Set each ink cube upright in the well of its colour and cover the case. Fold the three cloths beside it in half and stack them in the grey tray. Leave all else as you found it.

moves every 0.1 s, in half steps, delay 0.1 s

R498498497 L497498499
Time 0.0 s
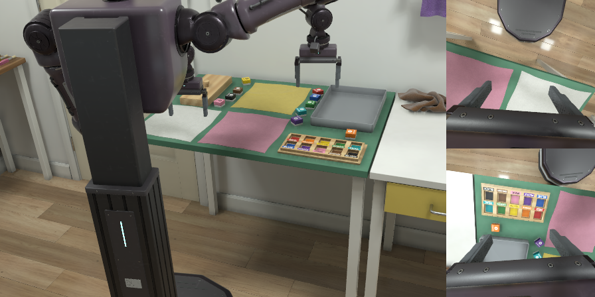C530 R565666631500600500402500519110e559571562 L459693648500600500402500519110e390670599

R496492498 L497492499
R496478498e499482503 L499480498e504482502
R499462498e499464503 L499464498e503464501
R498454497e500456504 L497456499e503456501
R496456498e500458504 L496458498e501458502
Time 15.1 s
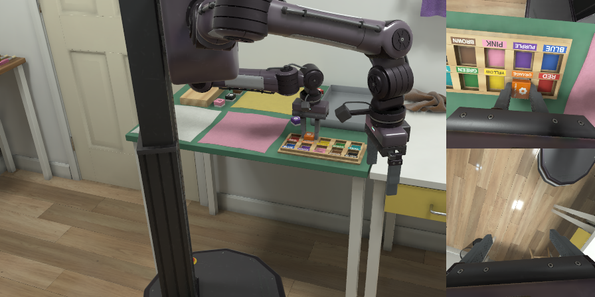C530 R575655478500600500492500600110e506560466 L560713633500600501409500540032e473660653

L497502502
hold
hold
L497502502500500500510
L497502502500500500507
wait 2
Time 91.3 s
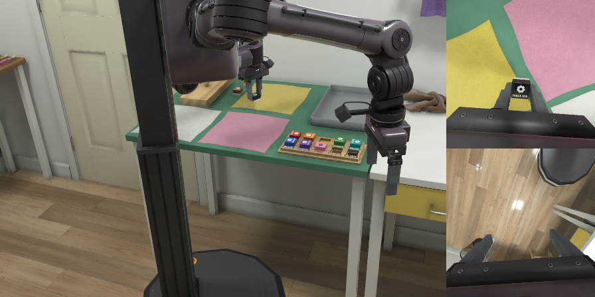C530 R575655478500600500492500600110e506560466 L520704699500600500415500447032e456656645

L552500432499530498500
L552500432499530498500
L552498429497528499500
L552498429497524499500
L552500429499520498500
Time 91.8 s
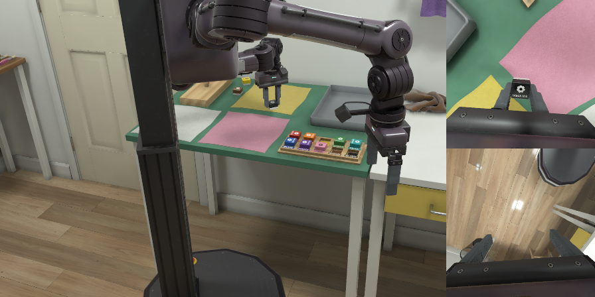C530 R575655478500600500492500600110e506560466 L536704679500600500404500472032e455655652

L551500430499520498500
L551498430499520498500
L550498429500518500500
L551498428500520500500
L552498429497520499500
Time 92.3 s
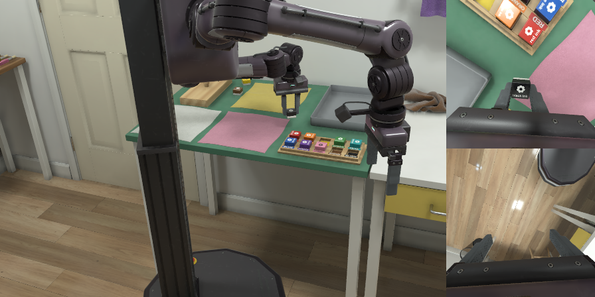C530 R575655478500600500492500600110e506560466 L550704659500600501400500491032e465657660

L551498430497520499500
L550498429499520498500
L550498429499520498500
L552498429499518498500
L552498429499518498500
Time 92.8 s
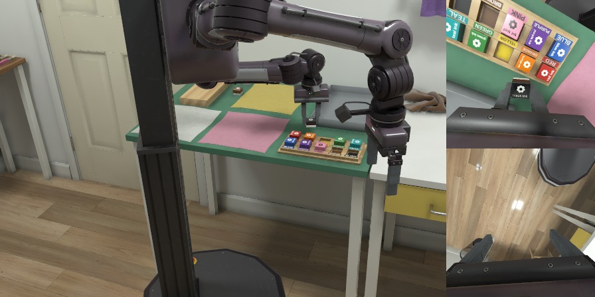C530 R575655478500600500492500600110e506560466 L563704641500600500400500508032e477659660

L550498429499520498500
L550498429499520498500
L550498429500520500500
L551498430498520501500
L549498431497520499500
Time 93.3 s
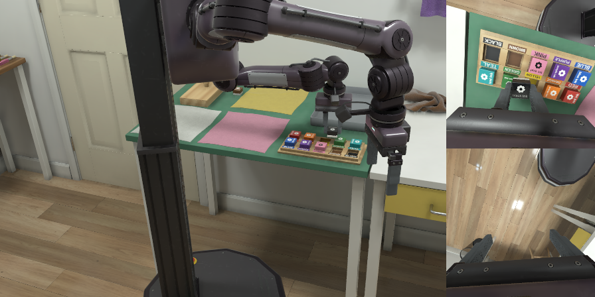C530 R575655478500600500492500600110e506560466 L580704619499600500404499528032e498659649

L543498437499516498500
L538500448499514498500
L526508462499510498500
L514518477499506498500
L505522490500504500500
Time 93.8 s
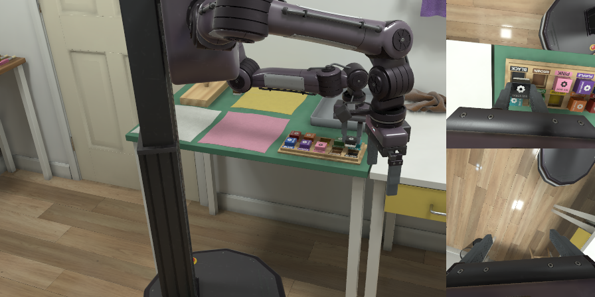C530 R575655478500600500492500600110e506560466 L589707606500600500408500539032e507656639

L502520499
L499510503
hold
hold
hold
L498502504
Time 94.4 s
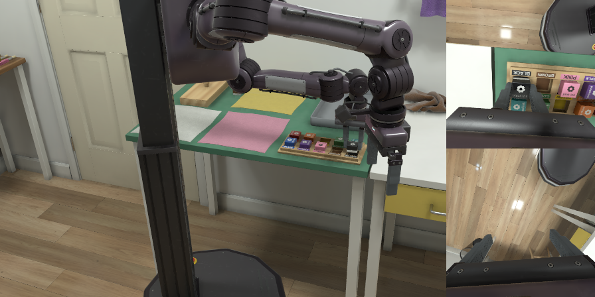C530 R575655478500600500492500600110e506560466 L590709605500600500408500540032e507656637

L500506504
L500506504
L499506503
L498506501
L498506501
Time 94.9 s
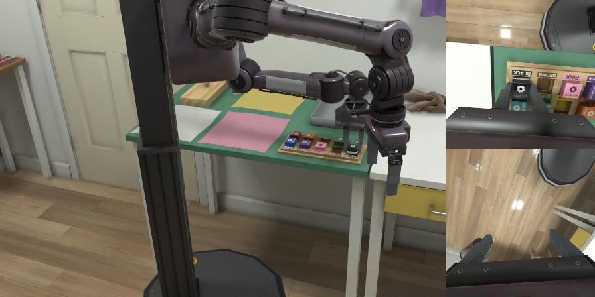C530 R575655478500600500492500600110e506560466 L590711606500600500408500540032e507656637

L497508502
L497508502
L498508501
L498506501
hold
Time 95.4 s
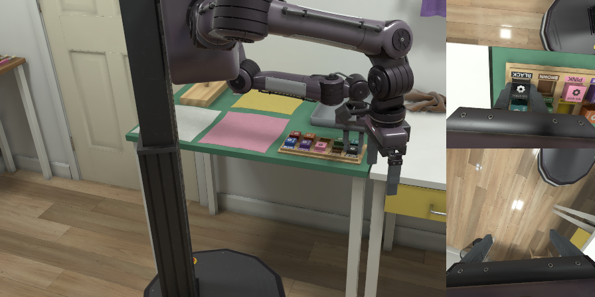C530 R575655478500600500492500600110e506560466 L590714606500600500408500540032e506656636

hold
hold
L498500504499500498510
L498500504499500498507
hold
hold
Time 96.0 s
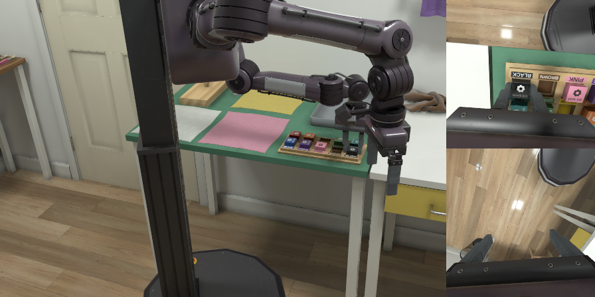C530 R575655478500600500492500600110e506560466 L590714606501600499408501540042e506656636

hold
hold
hold
hold
L500490500
L500480500
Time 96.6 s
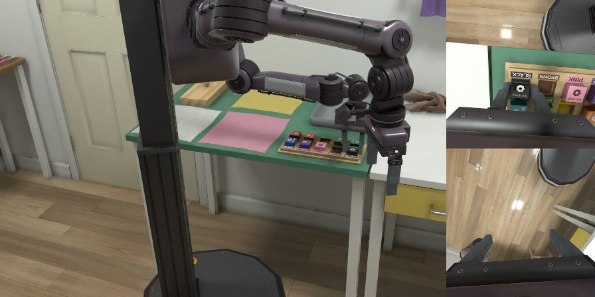C530 R575655478500600500492500600110e506560466 L590714606500600500408500540040e506656636

L498472501502500499500
L496468505
L490470514500496500500
L483476525500490500500
L471486544500484500500
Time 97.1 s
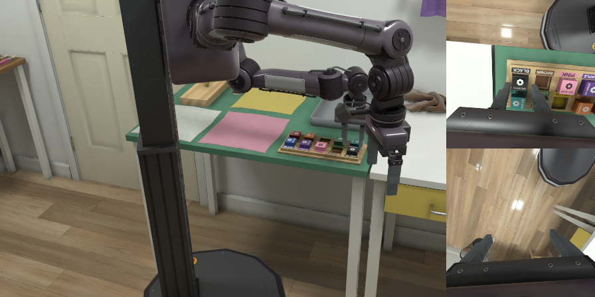C530 R575655478500600500492500600110e506560466 L589707607501600500408500539039e506656639

L463494561500480500500
L456498573498478501500
L454498576500476500500
L449498577501476502500e447508536
L449500577501476502500e446506531
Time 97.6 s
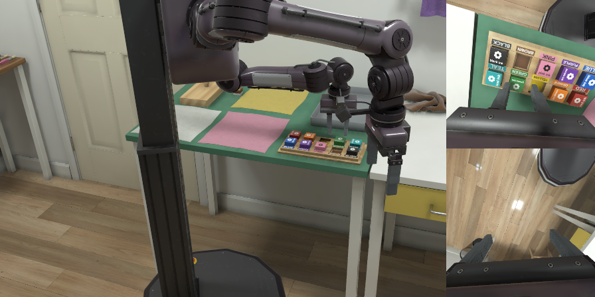C530 R575655478500600500492500600110e506560466 L578705625501600500402501518039e492660652

L452500577500476500500
L452498577500476500500
L452498577500474500500
L452500577500474500507
L452500577500476500500
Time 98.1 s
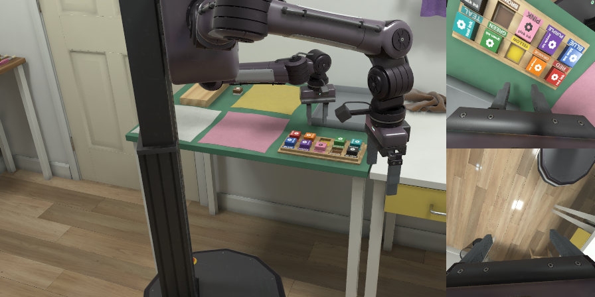C530 R575655478500600500492500600110e506560466 L565705646501600500400501494039e477660658

L452500577501476502500
L452500577501476502500
L452500577500476500500
L452498577500476500500
L452498577503474501500
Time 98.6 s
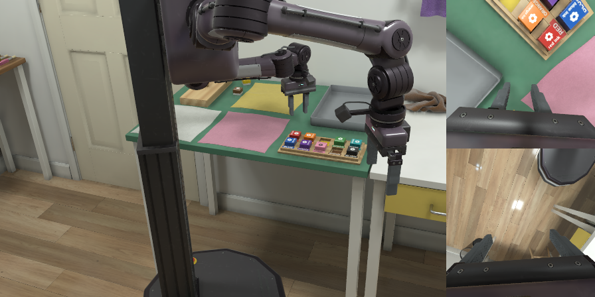C530 R575655478500600500492500600110e506560466 L551705667500600499404500471039e465658656

L452500577503474501500
L452500577500476500500
L452500577500476500500
L451500576500476500500
L450500579500476500500
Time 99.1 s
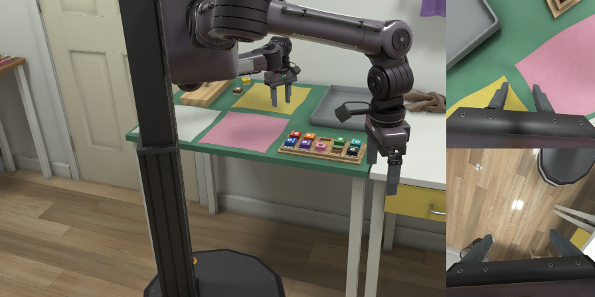C530 R575655478500600500492500600110e506560466 L540705686500600500413500451046e462658652

L452498577500476500500
L452500577501474502500
L452500577501474502500
L452500577500476500500
L452498577502476499500
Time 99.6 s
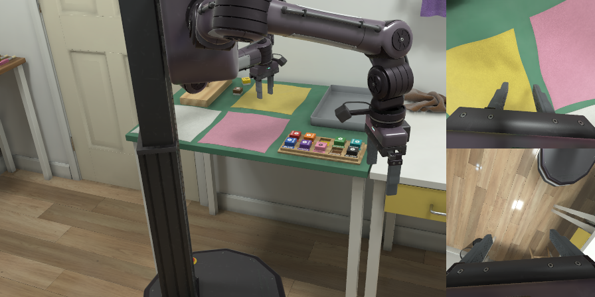C530 R575655478500600500492500600110e506560466 L526705707500600500427500432046e465658649

L452498577503476501500
L450500579501476502500
L452500577500476500500
L452500577500474500500
L454498574500476500500
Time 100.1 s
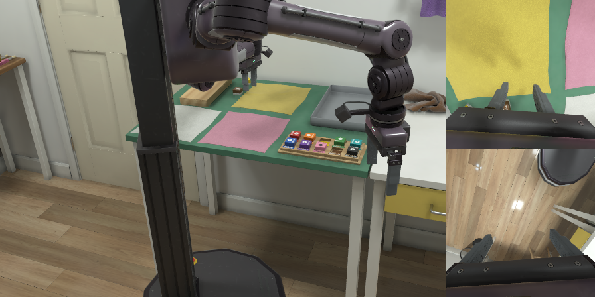C530 R575655478500600500492500600110e506560466 L512704731500600500447500415046e473659657

L457498567500480500500
L464502556502482499500
L473508543503486501500
L482518528501492502500
L490522514500496500500
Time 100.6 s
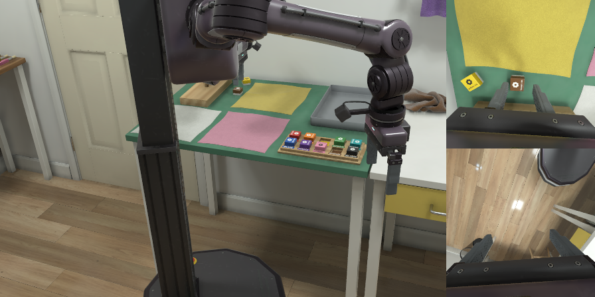C530 R575655478500600500492500600110e506560466 L502706746500600500462500408046e479658665

L496518505
L498510501
L497504499
hold
L498500501
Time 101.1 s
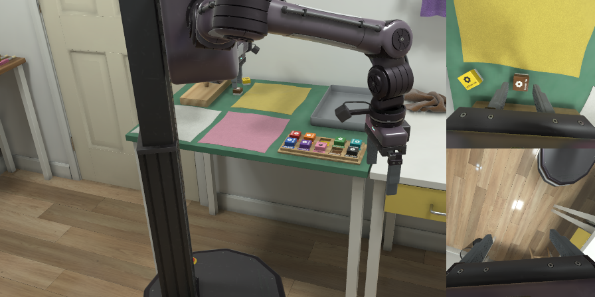C530 R575655478500600500492500600110e506560466 L501709747500600500463500407046e481659664

hold
hold
L498508501
L497516499
L497524499
L498526501500498500500
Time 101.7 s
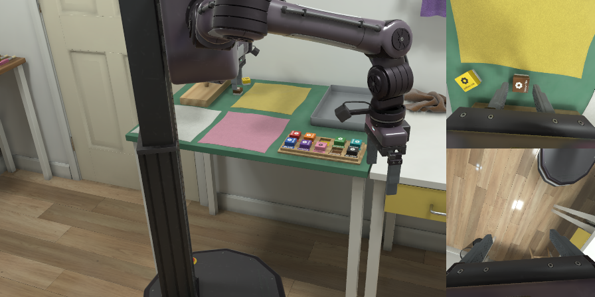C530 R575655478500600500492500600110e506560466 L501712747500600500463500407046e484659664

L498522501
L499516498
L497508499
hold
hold
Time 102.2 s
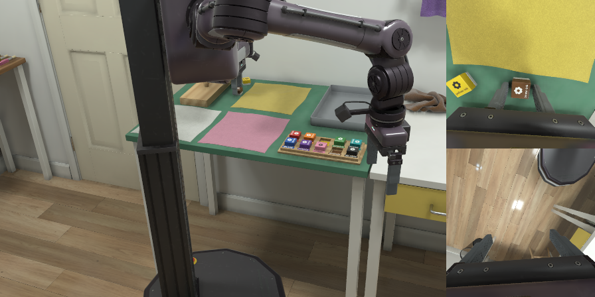C530 R575655478500600500492500600110e506560466 L501716747500600500464500407046e486659663

hold
L498500501500500500495
hold
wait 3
L500498500500500500495
hold
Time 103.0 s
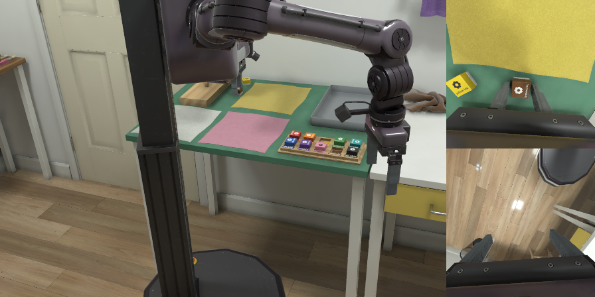C530 R575655478500600500492500600110e506560466 L501716747500600500464500407036e486659663

L498500501500500500495
hold
L497500499500500500495
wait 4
L498492501
L498482501
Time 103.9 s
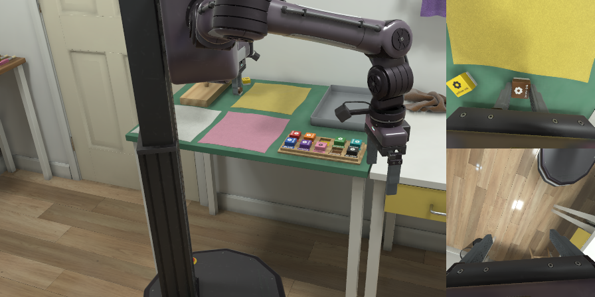C530 R575655478500600500492500600110e506560466 L501716747500600500464500407032e486659663

L498472501
L500466500500502500500
L502462496
L507462489499506498500
L518474468499512498500
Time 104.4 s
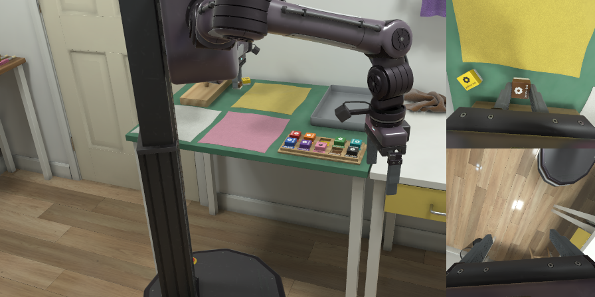C530 R575655478500600500492500600110e506560466 L502707746500600501462500407032e479658664

L529488444498518501500
L536496430498524501500
L540498425500526500500
L541500422499526498500
L541502422499526498500
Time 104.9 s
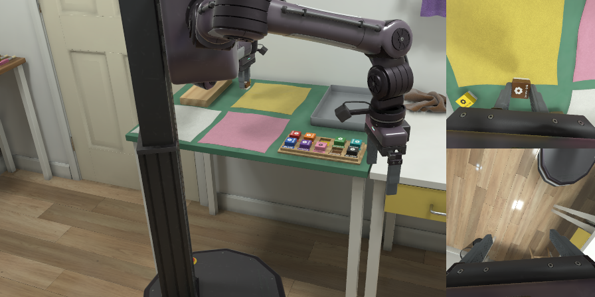C530 R575655478500600500492500600110e506560466 L511705730499600500444500417032e471659654

L541502422500526500500
L541500422500526500500
L541500422499526498500
L541500422497526499500e475494494
L542500424497526499500
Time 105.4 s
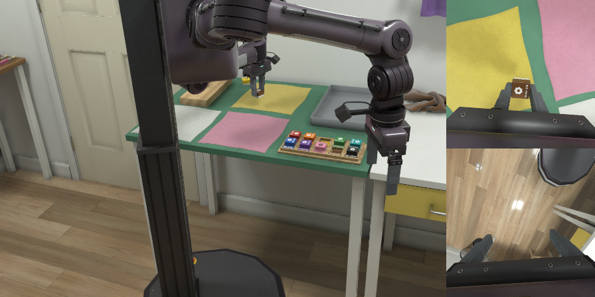C530 R575655478500600500492500600110e506560466 L523705708500600500425500433032e463658648

L542500424500526500500
L542500424500526500500
L540500425499526498500
L541500422497526499500
L543498421497526499500
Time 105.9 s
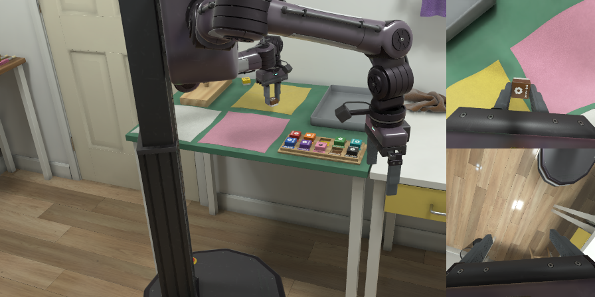C530 R575655478500600500492500600110e506560466 L536705686500600500411500454032e458657651

L542498424499526498500
L542500424499528498500
L542500424500528500500
L542500424500526500500
L542498424499526498500
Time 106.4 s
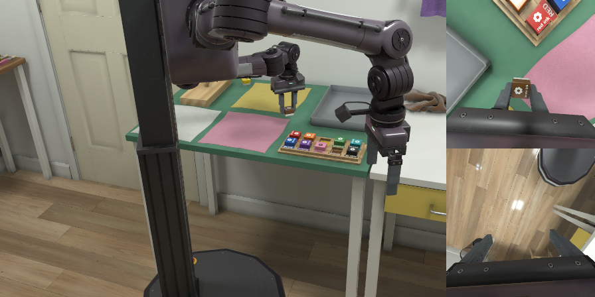C530 R575655478500600500492500600110e506560466 L547705666499600501403500476032e461657657

L542498424497526499500
L541498422497526499500
L541500422499526498500
L542498424499526498500
L542498424499526498500
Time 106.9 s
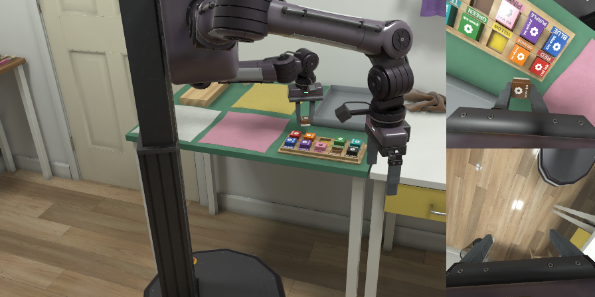C530 R575655478500600500492500600110e506560466 L559705645500600500400500501032e473659659

L541498422498526501500
L541498422498526501500
L540498425499526498500
L536500430499524498500
L533500439499522498500
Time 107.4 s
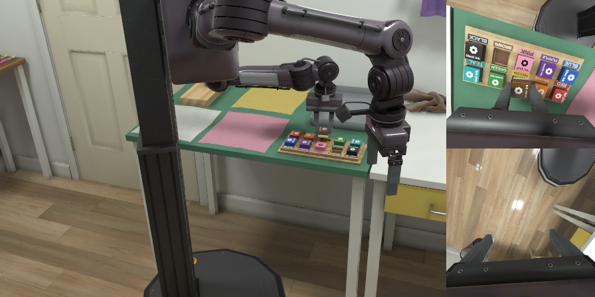C530 R575655478500600500492500600110e506560466 L572705621500600501404499528032e491660651

L527502450499518498500
L516512466499512498500
L508520483
L503520493500502500500
L499516498
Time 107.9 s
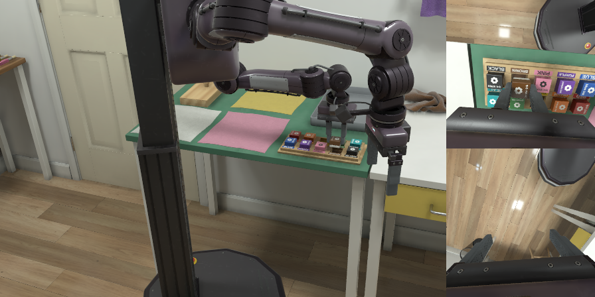C530 R575655478500600500492500600110e506560466 L578708611500600500408500539032e496659645

L498508501
hold
hold
L500502504497500499500
L501504506
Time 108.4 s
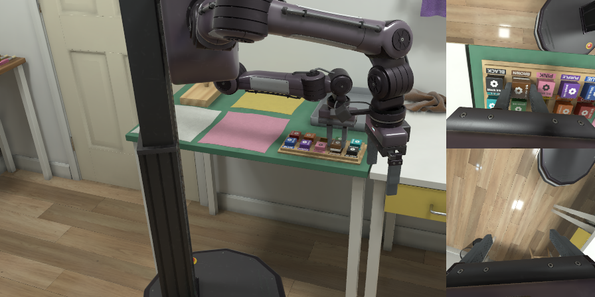C530 R575655478500600500492500600110e506560466 L578710611500600500408500540032e495659644

L499504503
L499504503
L498506501
L498506501
L498506501
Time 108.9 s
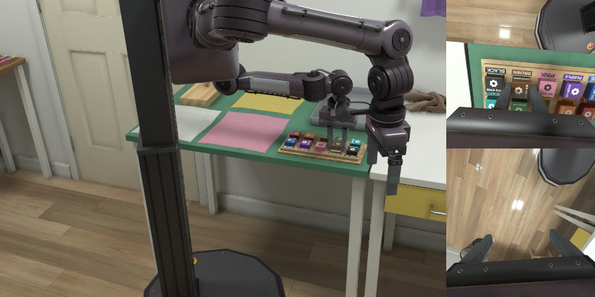C530 R575655478500600500492500600110e506560466 L578712611500600499408500540032e495659644

L498506501
L498506501
L498506501
hold
hold
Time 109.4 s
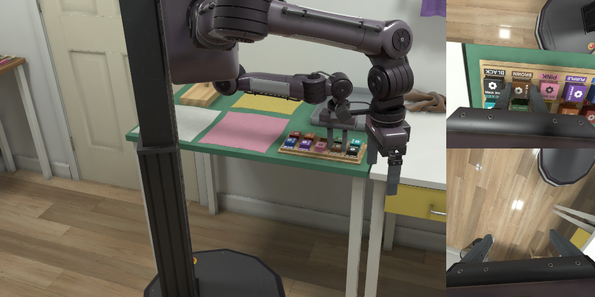C530 R575655478500600500492500600110e506560466 L579714611500600499408500540032e495659643

hold
L497500502500500500510
L497500502500500500507
hold
hold
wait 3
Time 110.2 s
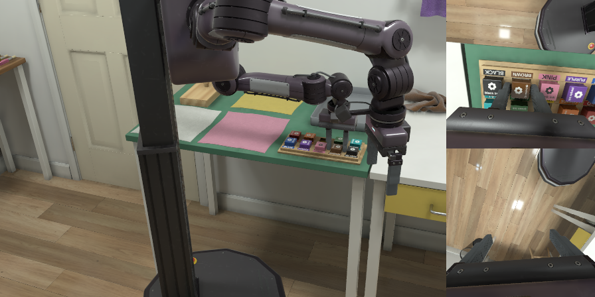C530 R575655478500600500492500600110e506560466 L578714611500600499408500540039e495659643

hold
L499490503
L499480503
L498472501
L498468504
L493470516502498499500
L489476531502496499500
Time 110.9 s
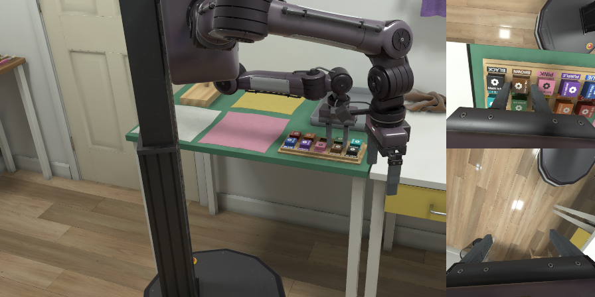C530 R575655478500600500492500600110e506560466 L578709611500600499408500540039e496659645

L479486549500494500500
L472494567500494500500
L466498578500492500500
L464500582500490500500
L463500584501492502500
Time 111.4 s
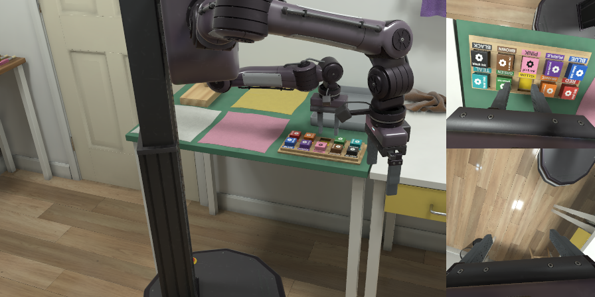C530 R575655478500600500492500600110e506560466 L573705626501600500406501535039e488660652

L463500584501492502500
L466500585500490500500
L466498585500490500500
L463498584500490500500
L463500584500492500507
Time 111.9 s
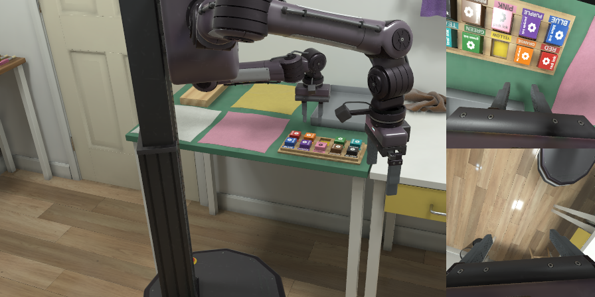C530 R575655478500600500492500600110e506560466 L563705649500600500403500526039e475660655

L465500583500492500500
L465500583500490500500
L465498583502490499500
L463500584503492501500
L463500584501492502500
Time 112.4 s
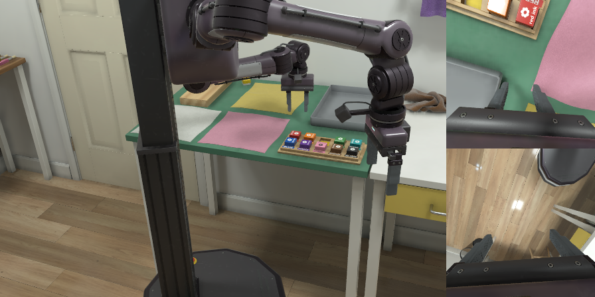C530 R575655478500600500492500600110e506560466 L552705674501600500401501517046e467659650

L464500586500490500500
L466498585500490500500
L465498583501490502500
L465500583500490500500
L464500586502492499500
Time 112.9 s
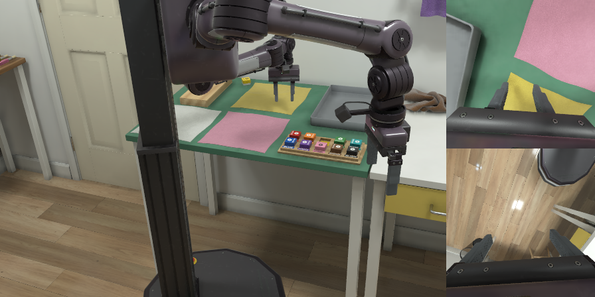C530 R575655478500600500492500600110e506560466 L544705695500600500400500509046e469659648

L463500584503492501500
L464498586501490502500
L464498586500490500500
L465500583500492500500
L465500583500492500500e534500524
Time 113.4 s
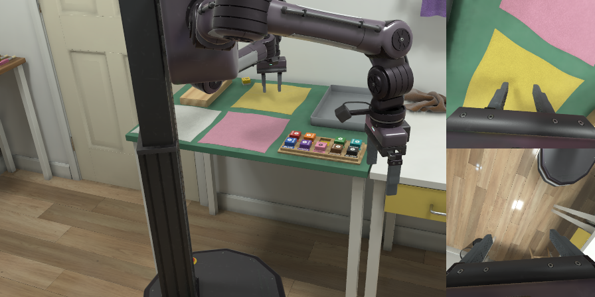C530 R575655478500600500492500600110e506560466 L534705718500600500400500500046e477660651

L464498586502490499500e536498527
L463498584502490499500e531494537
L465498583501492502500e525492548
L465500583501492502500e522490554
L463500584500490500500
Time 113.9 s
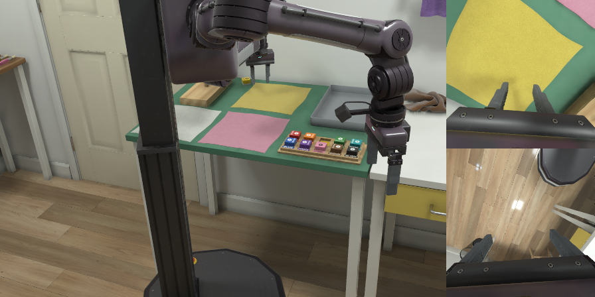C530 R575655478500600500492500600110e506560466 L524705741500600500400500492046e486659661

L463498584502490499500
L467498582502490499500
L468498577500492500500
L470500569500492500500
L475506554
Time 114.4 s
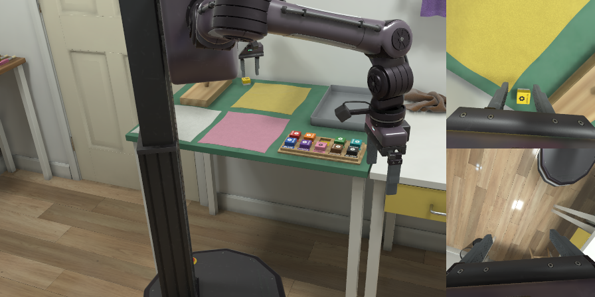C530 R575655478500600500492500600110e506560466 L514705766500600499402500482046e491652680

L481512538503496501500
L489518521
L495522508
L498514501
hold
